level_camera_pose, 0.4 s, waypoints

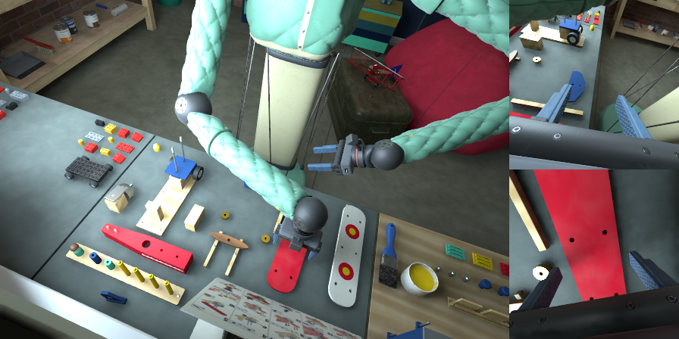R 190 820 350, 0 100 1, 92 0 -40, 103. L 251 674 589, -81 50 30, 35 0 94, 68. Base. Camera 854, 7 78 62, 100 -9 0
R547705338500600501592500460103 L563668397419550530535500594068 B500500500

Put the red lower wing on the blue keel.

R547710338500600500592500460103
